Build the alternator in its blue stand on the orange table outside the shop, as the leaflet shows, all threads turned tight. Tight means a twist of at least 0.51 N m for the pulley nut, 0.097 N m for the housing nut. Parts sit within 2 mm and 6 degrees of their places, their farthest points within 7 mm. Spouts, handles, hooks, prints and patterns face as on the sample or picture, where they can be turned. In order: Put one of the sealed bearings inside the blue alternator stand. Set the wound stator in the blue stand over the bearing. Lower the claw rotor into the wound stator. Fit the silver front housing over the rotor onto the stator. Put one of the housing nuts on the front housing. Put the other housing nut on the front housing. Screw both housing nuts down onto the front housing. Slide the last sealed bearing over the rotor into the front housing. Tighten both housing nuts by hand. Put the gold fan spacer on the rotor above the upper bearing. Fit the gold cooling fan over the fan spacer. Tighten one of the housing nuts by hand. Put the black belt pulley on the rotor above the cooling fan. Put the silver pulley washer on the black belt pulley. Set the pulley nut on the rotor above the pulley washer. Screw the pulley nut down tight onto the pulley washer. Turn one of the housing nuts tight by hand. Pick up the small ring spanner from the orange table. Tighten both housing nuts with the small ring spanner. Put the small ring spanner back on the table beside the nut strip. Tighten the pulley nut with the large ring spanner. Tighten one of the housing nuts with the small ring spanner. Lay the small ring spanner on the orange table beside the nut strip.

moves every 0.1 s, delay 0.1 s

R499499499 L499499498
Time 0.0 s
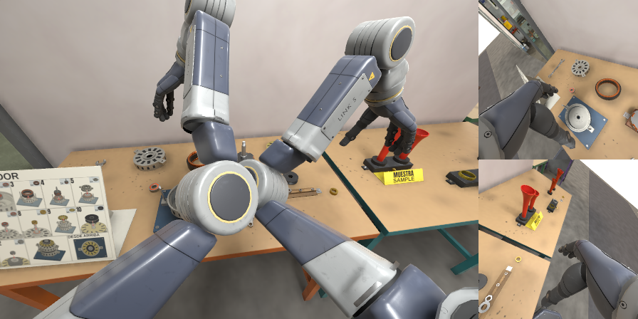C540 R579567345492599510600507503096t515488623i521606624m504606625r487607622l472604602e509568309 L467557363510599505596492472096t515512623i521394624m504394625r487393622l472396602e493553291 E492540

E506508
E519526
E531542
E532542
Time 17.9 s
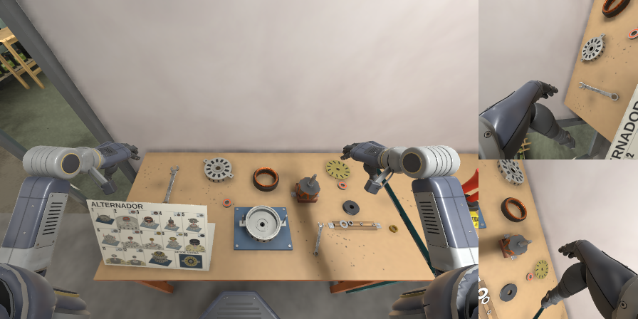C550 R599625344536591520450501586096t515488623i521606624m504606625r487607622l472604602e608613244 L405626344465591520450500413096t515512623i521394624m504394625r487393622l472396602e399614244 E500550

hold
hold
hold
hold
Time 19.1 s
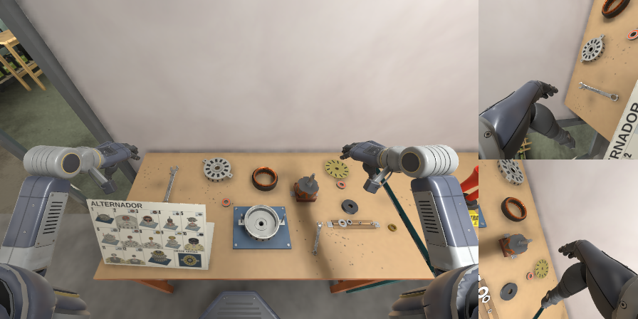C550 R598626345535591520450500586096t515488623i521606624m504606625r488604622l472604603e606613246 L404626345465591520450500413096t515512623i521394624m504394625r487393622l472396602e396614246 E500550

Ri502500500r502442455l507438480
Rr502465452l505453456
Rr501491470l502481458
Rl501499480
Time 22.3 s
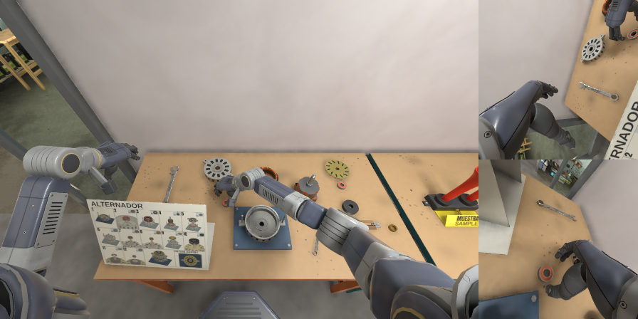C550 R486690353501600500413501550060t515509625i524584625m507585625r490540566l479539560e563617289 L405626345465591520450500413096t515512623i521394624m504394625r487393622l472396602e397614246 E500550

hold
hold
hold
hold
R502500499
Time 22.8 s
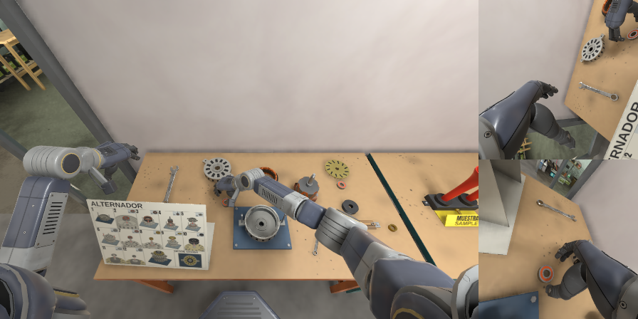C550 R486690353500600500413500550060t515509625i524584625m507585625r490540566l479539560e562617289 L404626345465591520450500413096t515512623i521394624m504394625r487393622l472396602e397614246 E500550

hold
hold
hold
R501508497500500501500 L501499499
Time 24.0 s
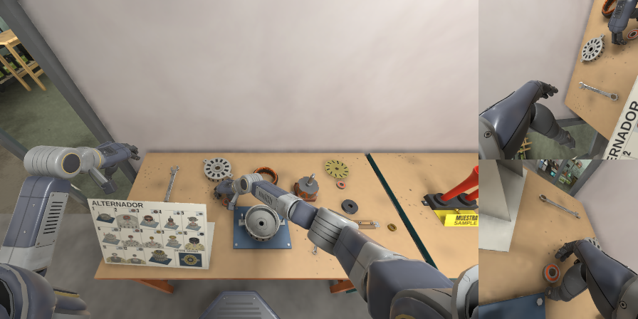C550 R486697354501600500414501550064t515505624i524584625m507585625r490540566l479539560e557617291 L404626345465591521450500413096t515512623i521394624m504394625r487393622l472396602e397614247 E500550

Rt499507501
Rt499509501i500496500m500496500
R505512493502499503500t499508501i500495500m500495500
R506512492i500495500m500495500
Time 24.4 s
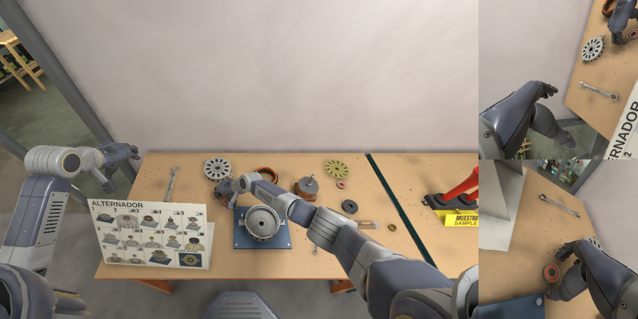C550 R486697354502600499414502551063t516505624i524583625m507584625r490540566l479539560e557617292 L404626346465591520450500413096t515512623i521394624m504394625r487393622l472396602e397614247 E500550

R506512493502499503500i500495500m500495500
Ri500495500m500495500
R504513494i500495500m500495500
Rt499501500i500495500m500495500
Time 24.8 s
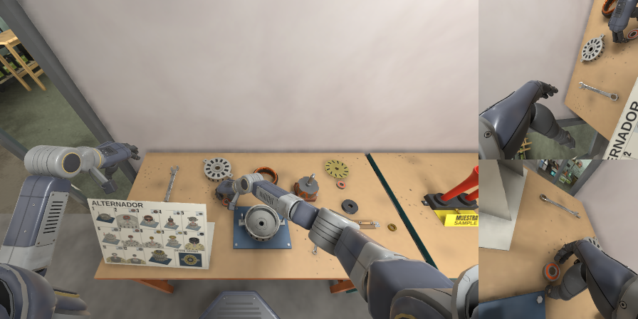C550 R486697354501600500413501550053t516508624i524576625m507577625r490540566l479539560e558617291 L404626346465591521450500413096t515512623i521394624m504394625r487393622l472396602e397614247 E500550

Ri500495500m500495500
Ri500495500m500495500
Ri500495500m500495500
Ri500495500m500495500
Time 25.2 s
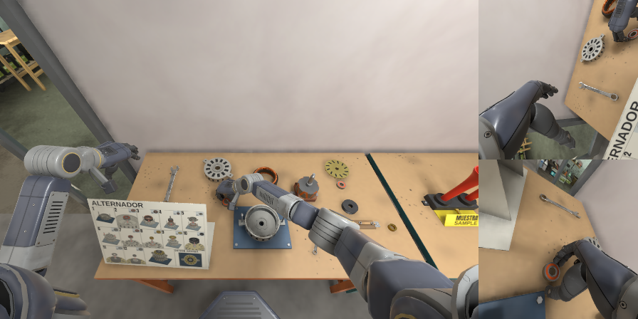C550 R486697354501600500413501550048t516507624i524570625m507570625r490540566l479539560e558617291 L404626346465591521450500413096t515512623i521394624m504394625r487393622l472396602e397614247 E500550

Ri500495500m500495500
Ri500495500m500495500
Ri500495500m500495500
Ri500495500m500495500
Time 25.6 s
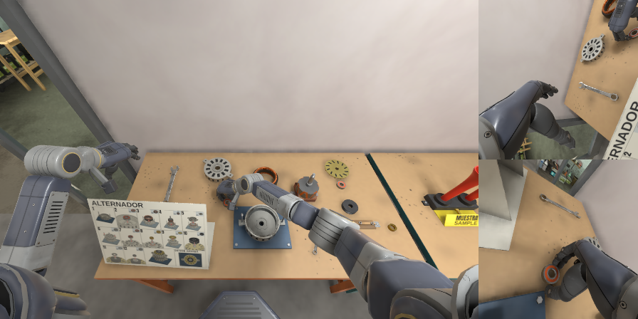C550 R486697354501600500413501550041t516507624i524563625m507564625r490540566l479539560e558617291 L405626346465591521450500413096t515512623i521394624m504394625r487393622l472396602e397614247 E500550

Ri500495500m500494500
R504507494i500494500m500494500
R505501493i500494500m500494500
R510490490501497503500i500494500m500494500
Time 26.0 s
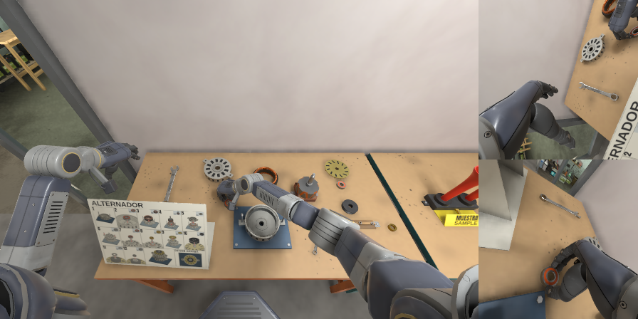C550 R487697354501600500413501550033t516509624i524557626m507557626r490540566l479539560e559618290 L404626346465591520450500413096t515512623i521394624m504394625r487393622l472396602e397614247 E500550

R518479485501495502500t500507500i499498499m500498499e529507485
R526470480502493502500t500513499i499496498m499496498r500500498l500500498e536507479
R533467474501491501500t500507500i500498500m500498500r501500500l500499500e536507474
R536467472500490500500t500508501e532506472
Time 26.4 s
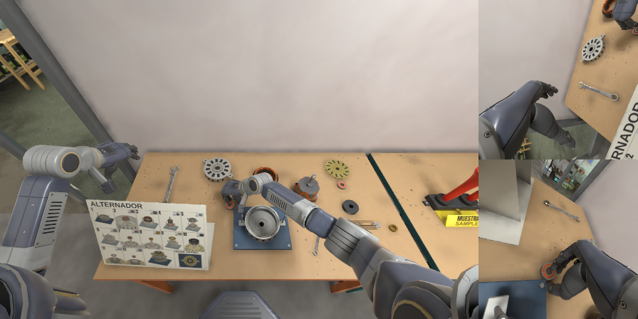C550 R493689347499600501410498544020t515516624i523551625m506552625r490540566l479539559e570621282 L405626345465591520450500413096t515512623i521394624m504394625r487393622l472396602e397613245 E500550

R537468472500490500500t500507501r500500501l500500501e528504472
R537468473499490500500t500508500
R537468473499489499500t500510500
R539473472499487499500t500509500
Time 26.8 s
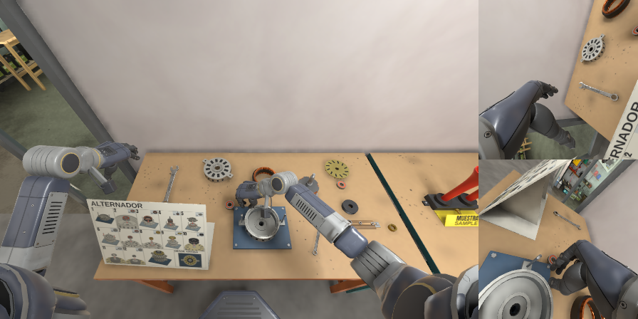C550 R508675336497600502405497531010t515525625i524550626m507550625r490540566l478539560e583623269 L404626345465591520450500413096t515512623i521394624m504394625r487393622l472396602e397614246 E500550

R539480470499485499500t500508500
R531504476499485499500t500507500
R519531485499486499500t500507500
R509542493499489499500t500507500e498501502
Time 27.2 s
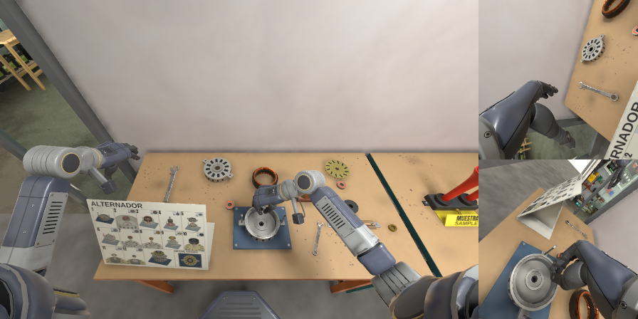C550 R523669326498600502401498511000t515536625i524550626m507550625r490540566l478539560e589624259 L404626345465591520450500413096t515512623i521394624m504394625r487393622l472396602e397614246 E500550

R503539498500493499500t500504498i500499499m499499499e497501506
R500532499500496500500t500507497i499497498m499497498r500500499l501500499e495501505
R500525499t501509496i499496498m499496497r500500497l501500497
R500514499t500504499i499498500m500498500
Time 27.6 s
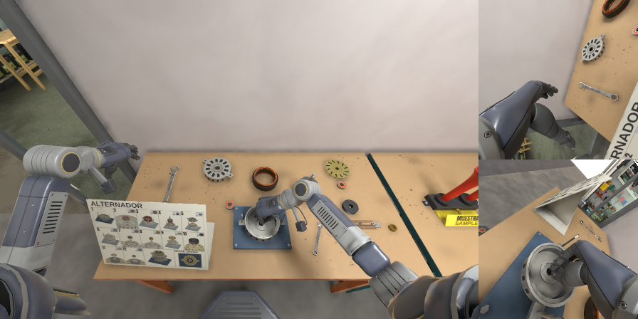C550 R525685324498600501400498499000t515541624i524550625m506550625r490540566l479539560e588624260 L404626345465591520450500413096t515512623i521394624m504394625r487393622l472396602e397614246 E500550

Rm500499500r500500497l500500497
R501500499r500500497
Rr500501498l500501498
hold
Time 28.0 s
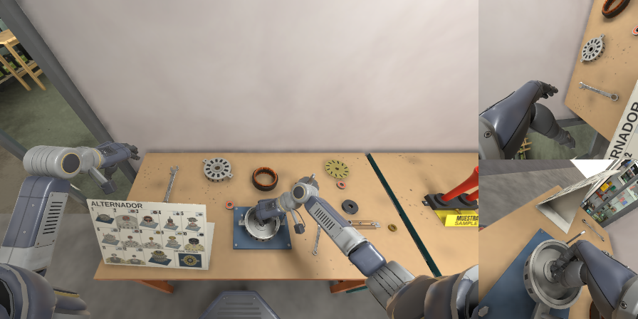C550 R525689324498600501400498499000t515541624i523550626m506550625r490540562l479539556e586625261 L404626345465591520450500413096t515512623i521394624m504394625r487393622l472396602e397614246 E500550

Rr500501499
R500496499t500502499i500501500m500501500
R500488499t500491501i502511502m501512502r500500502l500500502
R500479500t500476501i502523502m501522501
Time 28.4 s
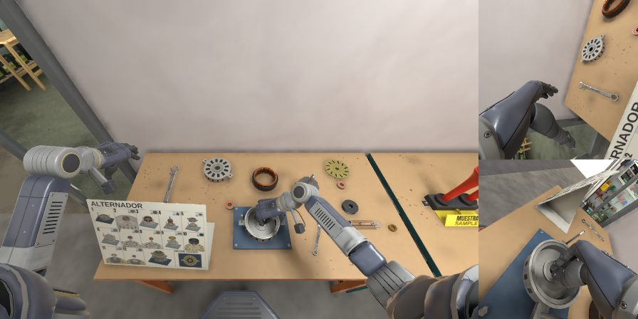C550 R525688324498600501400498499000t515540624i523551626m506551625r490541561l479540555e587625260 L404626345465591520450500413096t515512623i521394624m504394625r487393622l472396602e397614246 E500550

R500471500t500470500i500530500m500530500
R496467504500501500500i499520499r500500502l500500502
R488470512500502500500i499513498m500513499
R480479519500503500500r500500502
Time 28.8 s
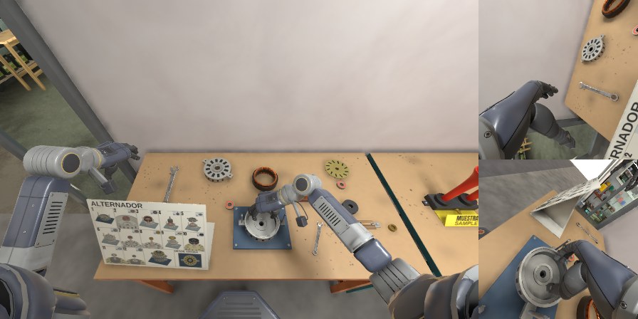C550 R523676326498600501400498500055t515511624i524580626m506582626r490541564l478540558e589623262 L404626345465591520450500413096t515512623i521394624m504394625r487393622l472396602e397614246 E500550

R475490524500504499500r500500502l500500501e494489534
R473497527500505499500
R472499527500506500500r500499501l501499501
R471500526500505500500
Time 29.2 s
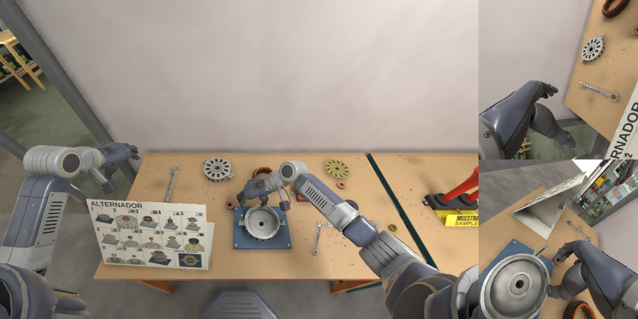C550 R512672337500600500400500507060t515509624i524584625m507585625r490541566l478540559e586619275 L404626345465591520450500413096t515512623i521394624m504394625r487393622l472396602e397614246 E500550

R471502525500505500500
R472505524501505500500
R475510520501504500500
R477516515501503500500
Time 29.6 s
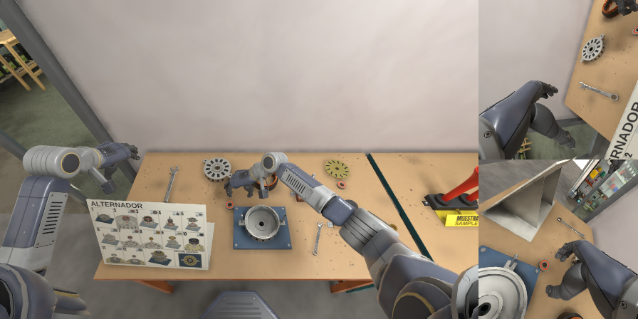C550 R500673348501600500401500514061t515509624i524584625m507585625r490540566l479539559e577615288 L404626345465591520450500413096t515512623i521394624m504394625r487393622l472396602e397614246 E500550

R479521509
R482523505
R484525502
R486523501
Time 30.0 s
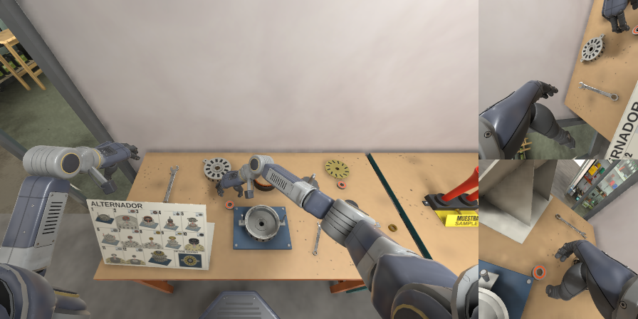C550 R491683352501600500401501516061t515509624i524584625m507585625r490540566l479539559e566613293 L404626345465591520450500413096t515512623i521394624m504394625r487393622l472396602e397614246 E500550

R490518500
R494511500
hold
R500500499
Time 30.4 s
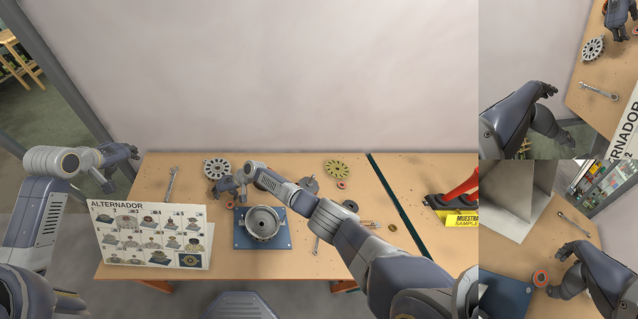C550 R486690352501600500401501516061t515509624i524584625m507585625r490540566l479539559e558613294 L405626345465591520450500413096t515512623i521394624m504394625r487393622l472396602e397614246 E500550

hold
hold
R507505493499500501500
R513512488e509505494
R513517490
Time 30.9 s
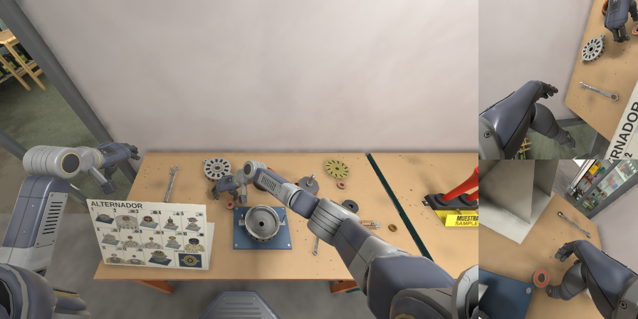C550 R487691352500600500401500516061t515509624i524584625m507585625r490540566l479539559e558614293 L405626345465591520450500413096t515512623i521394624m504394625r487393622l472396602e397614246 E500550

R508518493
R503515496
R501510498
R502511497
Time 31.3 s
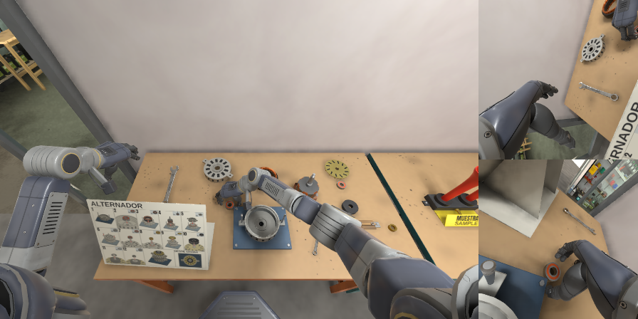C550 R490697350500600500401500516062t515508624i524584625m507585625r490540566l479539559e558615292 L404626345465591521450500413096t515512623i521394624m504394625r487393622l472396602e397614246 E500550

Rt500503501
Rt500504501
Rt500505501
Rt499507501i500496500m500496500
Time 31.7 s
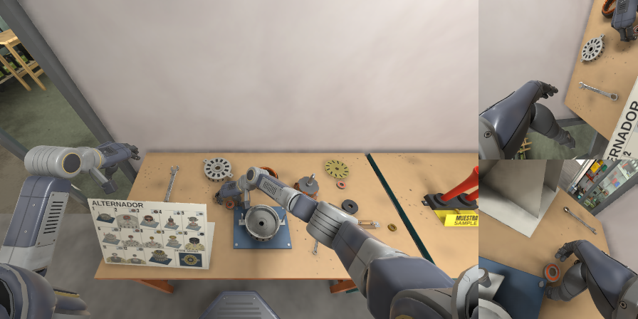C550 R490697351501600500401502516064t516506624i524584625m507585625r490540566l479539559e557615294 L405626346465591521450500413096t515512623i521394624m504394625r487393622l472396602e397614247 E500550

R505509495500499503500t499507500i500495500m500495500
R506509494500499504500t499506500i500495500m500495500
R506509495t499506500i500495500m500495500
Rt499506501i500495500m500495500
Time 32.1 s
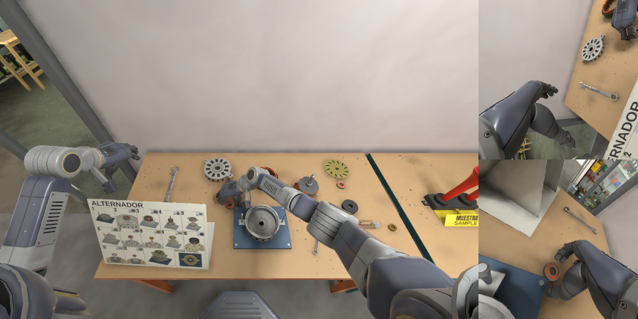C550 R490697350501600499401501516056t516508624i524580625m507580625r490540566l479539559e558615293 L404626345465591521450500413096t515512623i521394624m504394625r487393622l472396602e397614247 E500550

Rt499506501i500495500m500495500
Ri500495500m500495500
Rt499506500i500495500m500495500
Ri500495500m500495500
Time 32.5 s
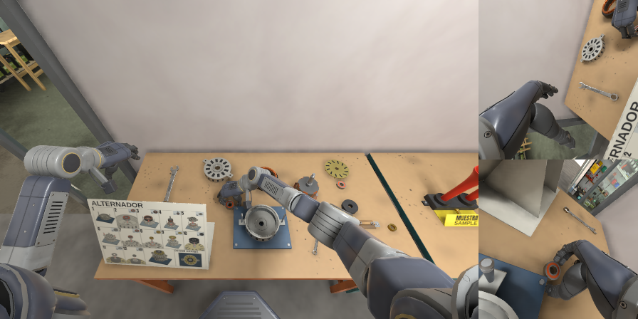C550 R491697350501600499401501516048t516510624i524573625m507574625r490540566l479539559e558615293 L404626345465591521450500413096t515512623i521394624m504394625r487393622l472396602e397614247 E500550

R503510495501499503500t499506500i500495500m500495500
Rt499507500i500494500m500499500
Rt499502501i500494500
R503510496t499504500i500498499m500498499
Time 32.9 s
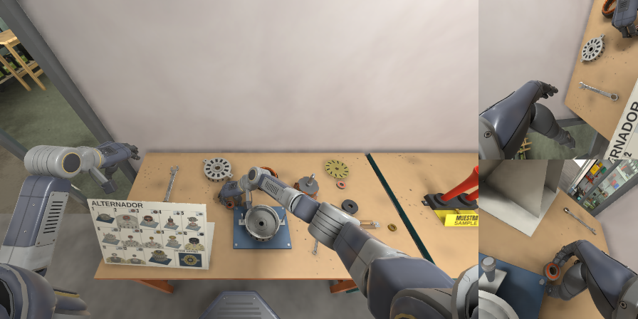C550 R491697350500600500401500515044t516510624i524568626m507570626r490540566l479539559e558615293 L404626346465591520450500413096t515512623i521394624m504394625r487393622l472396602e397614247 E500550

Rt499509500i499497499m500496499r500500499l500500499
Rt500515499i499495498m499494498r500500497l500500498
Rt500519498i499493498m499492497l501500497
Ri499493498r500500497
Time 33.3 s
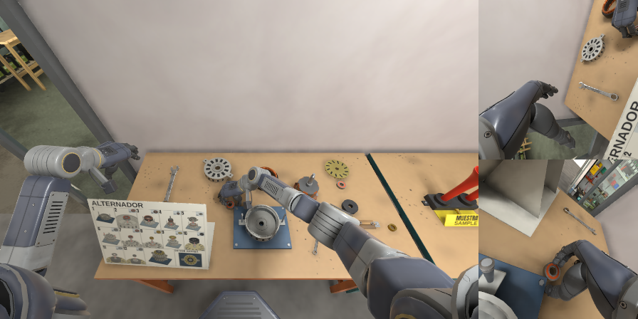C550 R490697351500600500401500515044t516509624i524567625m506569625r490540565l479539558e558615293 L404626346465591521450500413096t515512623i521394624m504394625r487393622l472396602e397614247 E500550

Rm500493498r500500497l501500498
Rt500505500r500500497l500500498
R506507495t500502500
R506504495t500497501i500503501m501502500r499500500l501500500
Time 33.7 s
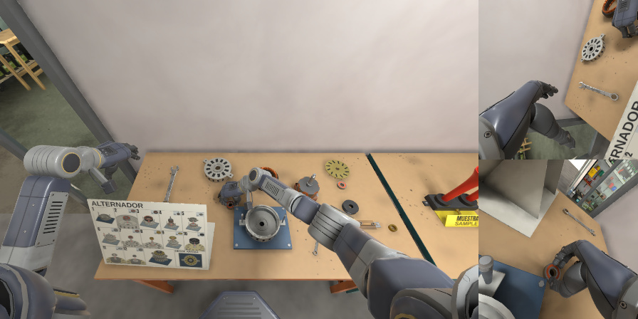C550 R490697350497600500401497515025t516525623i524564624m506566624r491540561l479539555e559616292 L405626345465591520450500413096t515512623i521394624m504394625r487393622l472396602e397614246 E500550

R505501495t499489501i500513501m501511500r500500502l500500502
R505498496t499484502i500518501m501516501r500501505
R503494497t499487501i500518500m500514500l500501503
R501487498i500512499l500500503
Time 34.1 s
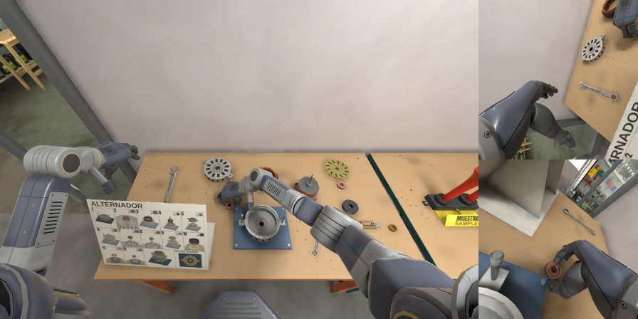C550 R491697349498600500401498515045t515516624i524576625m507577625r490540563l479539556e560616290 L405626345465591520450500413096t515512623i521394624m504394625r487393622l472396602e397614246 E500550

R500482498t501496500i500503500l500500502
R501482499t500499500r500500501
R502486499i500498500l500500501
R502492499
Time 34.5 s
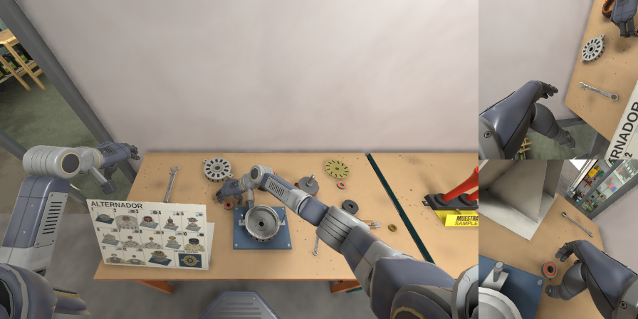C550 R491691349498600500401498515061t515509624i524586625m506585625r490541566l479539559e564616290 L404626345465591520450500413096t515512623i521394624m504394625r487393622l472396602e397614246 E500550

hold
hold
hold
R501499498
R502499497 B501502500
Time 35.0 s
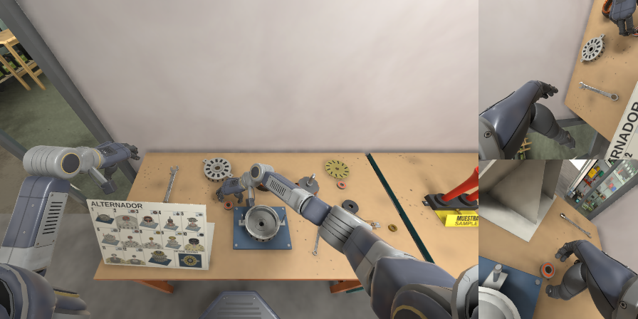C550 R491689349498600500401498515060t515509624i524584625m506585625r490541566l479539560e565616290 L404626345465591520450500413096t515512623i521394624m504394625r487393622l472396602e397614246 E500550

R505500496 B503504500
R507500495 B505506500
R508500494 B505507500
R509500493 B506509500
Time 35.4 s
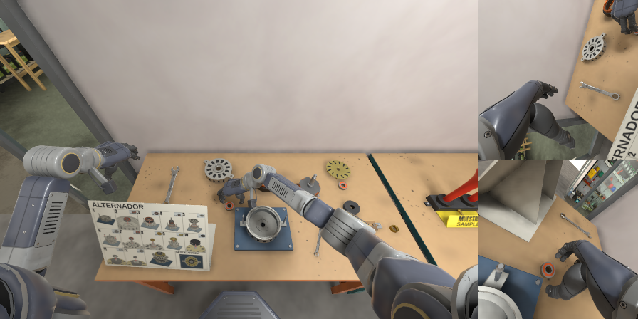C550 R493689348498600500401498515060t515509624i524584625m506585625r490541566l479539560e566617289 L404626345465591520450500413096t515512623i521394624m504394625r487393622l472396602e397614246 E500550

R510500492 B507510500
R512499491e511502494 B508511500
R513499490 B508512500
R514500490 B509513500
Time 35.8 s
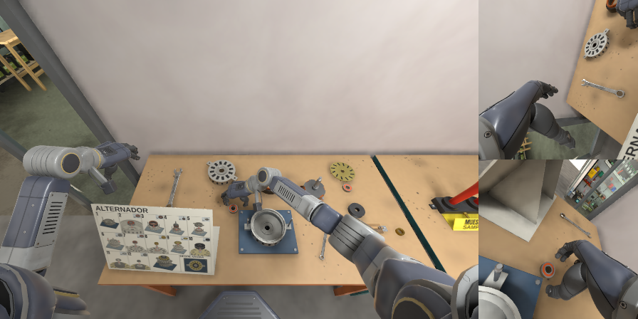C550 R498689344498600500401498515060t515509624i524584625m506585625r490541566l479539560e571619285 L404626345465591520450500413096t515512623i521394624m504394625r487393622l472396602e397614245 E500550

R513500490 B509513500
R513500490 B509512500
R513500490 B509512500
R513499491 B509512500
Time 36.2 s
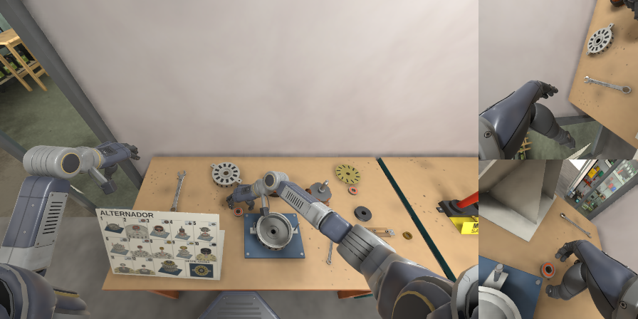C550 R503689340498600500401498515060t515509624i524584625m506585625r490541566l479539560e576621279 L404626345465591520450500413096t515512623i521394624m504394625r487393622l472396602e398614245 E500550

R512499491 B508511500
R510500492 B506509500
R509500493 B505508500
R508499493 B505507499
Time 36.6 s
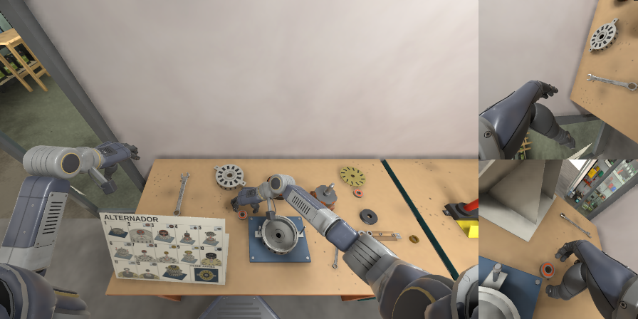C550 R508689337498600500401498515060t515509624i524584625m506585625r490541566l479539560e579623274 L405626345465591520450500413096t515512623i521394624m504394625r487393622l472396602e398614245 E500550

R506499495 B504505499
R504500497 B502503500
hold
hold
